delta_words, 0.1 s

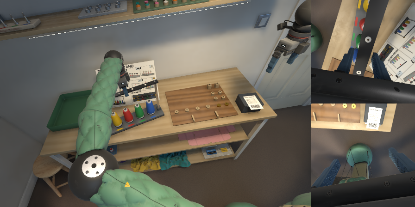R 497 431 552, 0 100 0, 92 0 40, 110. L -234 576 614, 0 100 0, -36 0 93, 40. Base. Camera 855, -8 75 66, 99 11 0

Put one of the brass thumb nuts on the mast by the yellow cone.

R right 0 L right 3 up 17
